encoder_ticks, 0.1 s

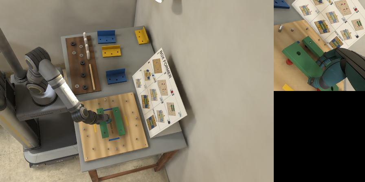R joints 23 9 -34 122 57 43 -96, 351 -261 70, 0 0 -100, 100 -1 0, 32, tips 13 16 105, 20 60 105, 5 61 105. Torso joints 432. Base. Camera 285 -765 1375, 20 44 -88, 96 -26 9
2312,2152,1659,3432,2693,2537,952,32,13,16,105,20,60,105,5,61,105,432,0,0,2048

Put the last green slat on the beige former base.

2313,2150,1661,3439,2701,2529,940,17,14,27,103,19,54,104,5,56,103,432,0,0,2048
